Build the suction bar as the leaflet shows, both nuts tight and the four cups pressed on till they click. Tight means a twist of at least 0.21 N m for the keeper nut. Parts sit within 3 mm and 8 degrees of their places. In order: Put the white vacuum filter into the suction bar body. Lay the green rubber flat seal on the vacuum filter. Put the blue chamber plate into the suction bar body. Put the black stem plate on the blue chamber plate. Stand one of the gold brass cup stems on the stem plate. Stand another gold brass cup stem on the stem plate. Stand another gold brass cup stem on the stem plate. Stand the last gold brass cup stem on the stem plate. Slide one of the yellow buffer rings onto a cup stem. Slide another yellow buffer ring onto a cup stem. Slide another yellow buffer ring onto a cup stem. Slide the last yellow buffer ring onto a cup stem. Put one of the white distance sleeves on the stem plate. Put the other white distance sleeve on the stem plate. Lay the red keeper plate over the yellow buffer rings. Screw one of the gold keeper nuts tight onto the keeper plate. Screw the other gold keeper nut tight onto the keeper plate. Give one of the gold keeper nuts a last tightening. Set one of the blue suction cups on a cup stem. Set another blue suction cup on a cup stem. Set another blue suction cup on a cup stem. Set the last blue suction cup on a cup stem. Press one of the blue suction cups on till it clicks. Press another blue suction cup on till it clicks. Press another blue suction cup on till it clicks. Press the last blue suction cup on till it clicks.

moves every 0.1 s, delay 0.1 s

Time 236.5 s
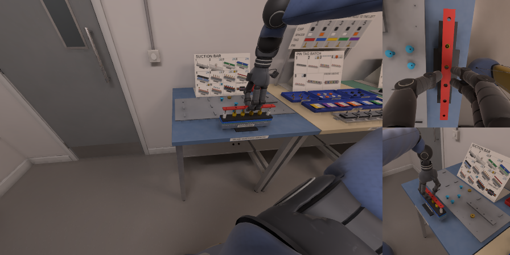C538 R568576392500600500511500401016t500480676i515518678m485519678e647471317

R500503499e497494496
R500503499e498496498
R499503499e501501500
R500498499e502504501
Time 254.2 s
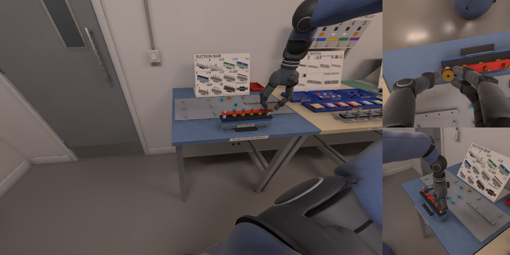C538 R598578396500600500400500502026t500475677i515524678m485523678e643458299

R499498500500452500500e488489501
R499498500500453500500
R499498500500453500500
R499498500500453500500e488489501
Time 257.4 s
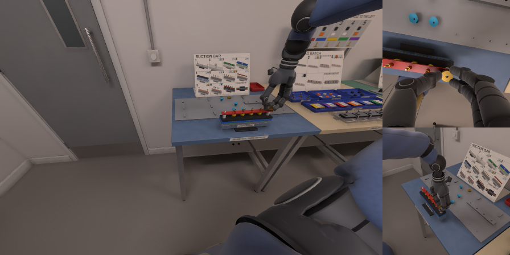C538 R596578396500600500599500515015t500480677i515517678m485518677e640455299

R500498501501547500500m500493498
R501499501500548499500
R501499501500549499500
R501499501500548500500
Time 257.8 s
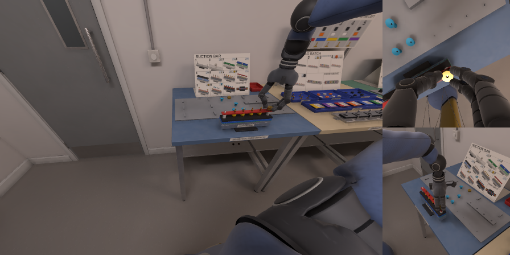C538 R596578397500600500585500448015t500480677i515517678m485518678e645461301

R501499500501545500500e508511504
R501499500501545500500e502503502
R501499500500546500500t500509497m500491497
R501499500500547500500
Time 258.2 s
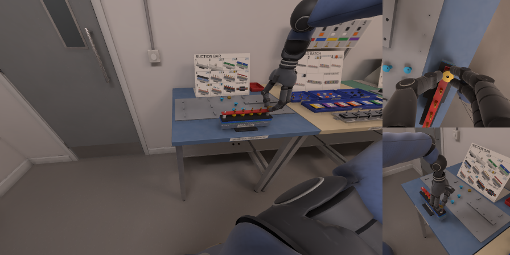C538 R597578397500600500532500405015t500481676i515517678m485519678e647464302

R502499500500547499500
R502499499500548499500
R501499499501548499500
R501499499501548500500
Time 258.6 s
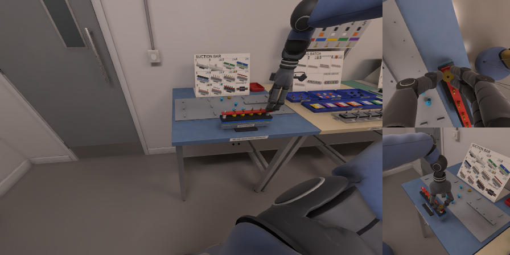C538 R597578397500600499462499407014t500482676i515518678m485520678e651469303

R501499498500549500500
R500499498500548500500e505509503
R500499498500546499500e494492498
R500499498500545499500i500491496e494491497
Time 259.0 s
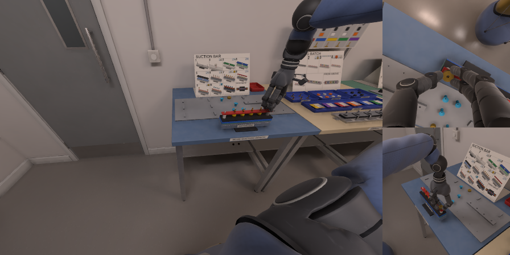C538 R598578397499600500411499455014t500482676i515518678m485519678e654473304

R500499498500545499500
R500499499501546500500
R500499499501546500500
R500499498500545500500e501502501
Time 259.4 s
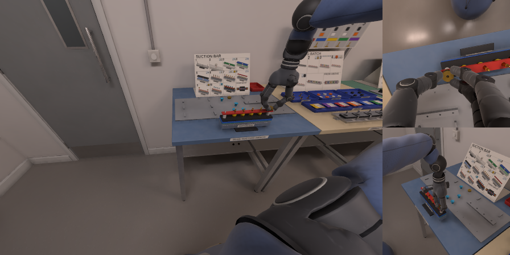C538 R598578396500600500402500521014t500481676i515518678m485519678e654473303

R499499499500544500500
R499498499500544499500e501501502
R499499499500544500500e493489498
R499499499501544500500
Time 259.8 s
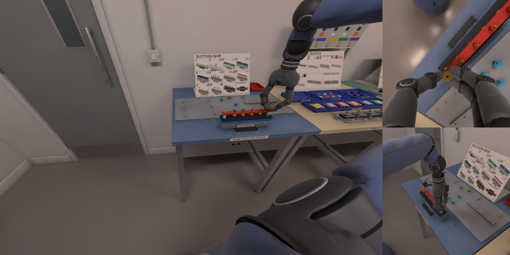C538 R597578396500600500436500577014t500481677i515517678m485518678e655474303

R499498499501544499500e502503501
R499499499500546500500
R499499499500544500500t500506498i500496499m500495498e502504502
R499498499500536500500t500501500i500499500m500499500e494491497
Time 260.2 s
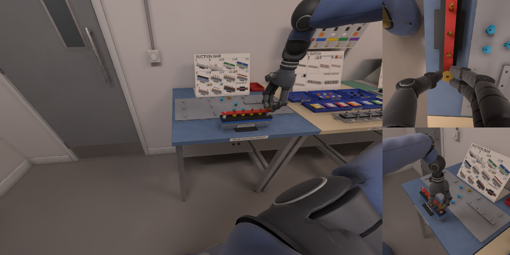C538 R597579396500600500499500600014t500481677i515517677m485518678e654473303

R500498499500521500500t500499500i500501500m500502500e492489497
R500499499501498500500t500498500i500503500m500503500
R501499499501478500500t500497500i500504500m500504500
R501498498500463500500t500497500
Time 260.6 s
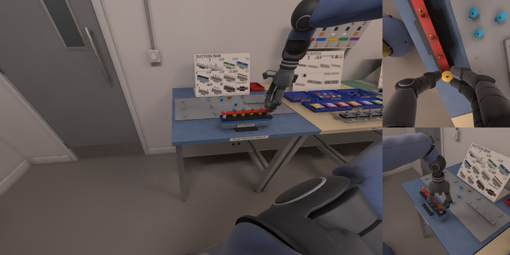C538 R597578396500600500528500596018t500478677i515519678m485520678e652469302

R501498498500455500500i500502500e492489497
R501498499500452500500
R501498499500453500500
R501498499500455500500e501501501
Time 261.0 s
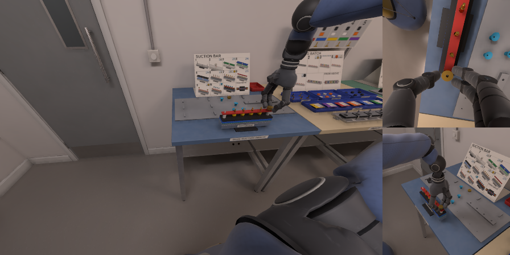C538 R597578396500600500466500594025t500475677i515522678m485523678e648464300

R501498499500456500500
R501499500500455500500
R500499500500453500500
R500498500500452500500e490489499
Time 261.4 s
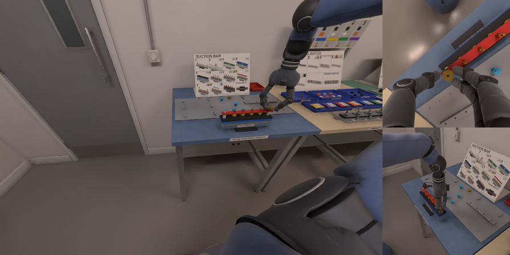C538 R598579396500600500414500552025t500475677i515523678m485523678e647463300

R500497500500452500500
R500498500500453500500
R500499500500453500500e490490500
R500499500500452500500
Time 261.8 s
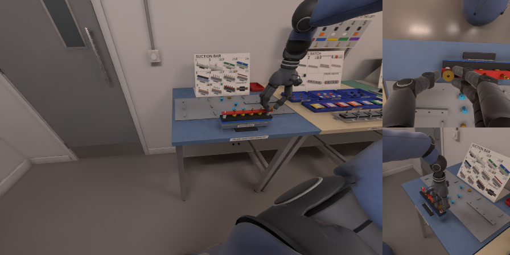C538 R598578397500600500402500482025t500475677i515523678m485523678e642457299

R499497500500452500500
R499498500500453501500i500499499e489490500
R499498499500453501500
R498498499501453500500
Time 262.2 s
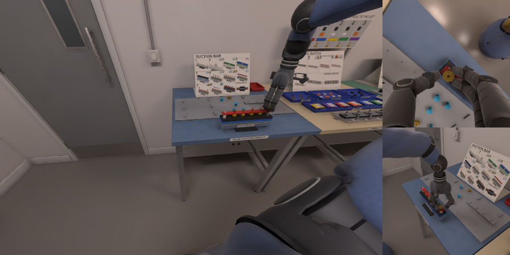C538 R598579397500600499438500421025t500475677i515523678m485524678e636452299

R498498499501452500500
R499498499500452500500e486489501
R499498499500452500500i500501501
R498498499500453500500
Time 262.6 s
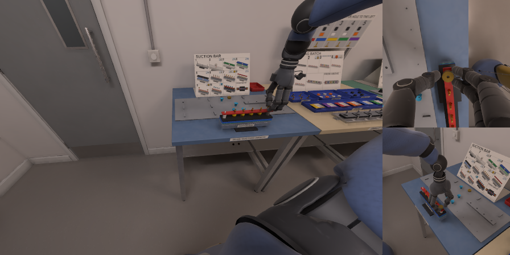C538 R597579397500600500505500400025t500475677i515522677m485524678e630446298

R498498498500453501500e486490501
R499498498500453501500
R498498498501453500500
R499498498501452500500
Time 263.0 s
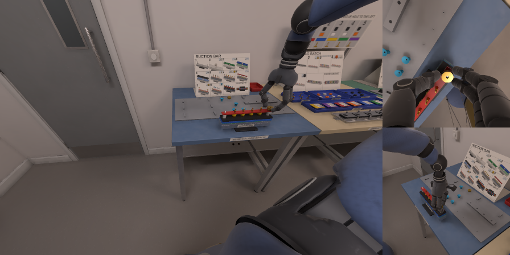C538 R597579397500600499570500428025t500475677i515523678m485524678e623441298

R499498497500452500500e494497501
R499498497500453500500e501501502
R499499497500452500500t500506500i500495500m500495500e504503502
R500499497500452500500e503503502
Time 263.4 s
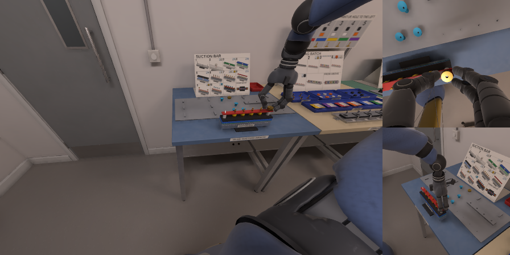C538 R596578397500600500600500492025t500475677i515523678m485524678e619438297

R500499497500454500500t500501499i500495500m500495500e505504502
R500498498500463500500t500500499i500495500m500495500e515511503
R500498498500473500500i500495500m500499500e523516504
R500499498500485500500t500504499i500499499m500498499
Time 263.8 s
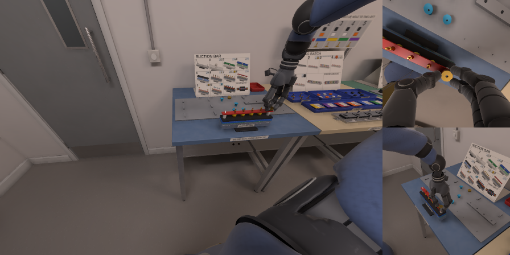C538 R596579396500600500584500555018t500477677i515518678m485518678e622440296

Rt500508497i500497498m500496498
Rt500510497i500496498m500496498
R499498499
R500498499500503500500t500507498m500495498e508508504
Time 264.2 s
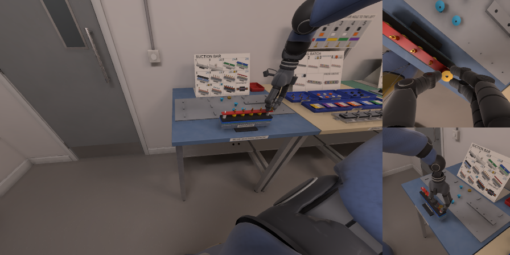C538 R596579396500600500576500565016t500479676i515518678m485518678e625442296

R500498499500512500500i500495498e524520505
R499499500500522500500e538533508
R499499500500530500500e535533510
R499498500500534500500t500508497i500494498m500494498
